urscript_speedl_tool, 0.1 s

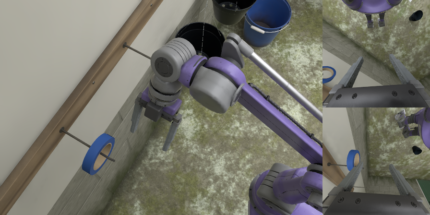R -32 822 264, -22 90 -36, 86 0 -51, 80. L 60 775 -57, 0 100 0, 24 0 -97, 80. Camera 2062, -1 92 38, 100 1 0

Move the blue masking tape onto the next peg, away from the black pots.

halt
